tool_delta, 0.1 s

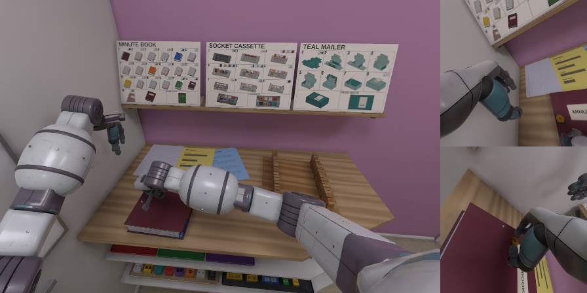R -282 648 591, 12 93 35, -89 -5 45, 10, tips 24 36 133, 26 78 135, 9 56 79. L -421 455 684, -1 100 6, 25 6 -97, 52, tips 21 -22 153, 30 -94 154, 6 -94 154. Base. Head -26 34. Camera 737, 0 56 83, 100 0 0

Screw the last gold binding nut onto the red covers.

R515536503499500500490t501505498i501495498m500500500 L500500500500500500501t500500500m500500500 B500500500
